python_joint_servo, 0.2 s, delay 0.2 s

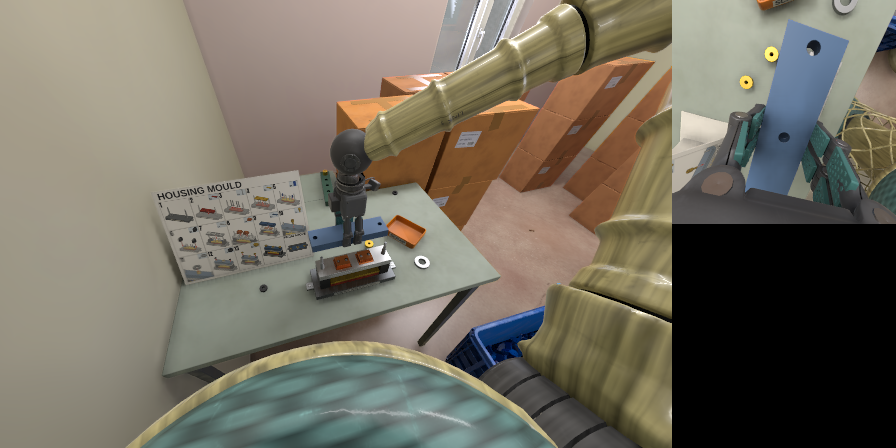R joints 144 37 40 133 116 57 -23, 520 -143 172, -1 0 -100, -100 -5 1, 56. Torso joints 574. Base. Head -13 46. Camera 129 -19 624, 68 -16 -72, -23 -97 0
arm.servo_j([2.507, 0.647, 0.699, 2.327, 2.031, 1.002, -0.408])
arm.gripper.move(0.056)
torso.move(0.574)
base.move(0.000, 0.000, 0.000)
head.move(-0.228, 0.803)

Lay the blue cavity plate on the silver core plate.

arm.servo_j([2.526, 0.661, 0.692, 2.366, 2.022, 0.998, -0.385])
arm.gripper.move(0.047)
